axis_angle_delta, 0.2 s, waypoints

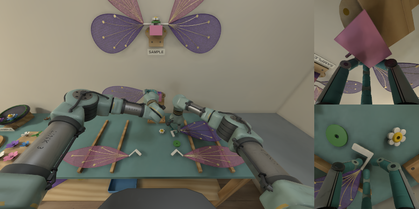R 621 -129 32, 0 0 -100, 97 24 0, 24, tips 0 -20 147, 17 10 147, -17 10 146. L 724 51 274, 98 18 -4, -6 14 -99, 1, tips 0 12 146, 4 -5 144, -6 -4 146. Base. Head 0 34. Camera 116 -1 596, 82 0 -57, 0 -100 0

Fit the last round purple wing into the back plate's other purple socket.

right position: 0.0 0.0 -0.2; rotation: -0.44 -0.89 0.11 0.1; gripper: 2.4; thumb: 0.0 0.0 -0.1; index: 0.0 0.0 0.0; middle: 0.0 0.0 0.0
left position: -0.1 0.0 -0.2; rotation: 0.88 0.46 -0.11 0.1; gripper: 2.4; thumb: 0.0 -2.4 -1.5; index: -2.4 1.7 -2.1; middle: 2.7 1.7 -2.4
base: 0.0 0.0 0.0
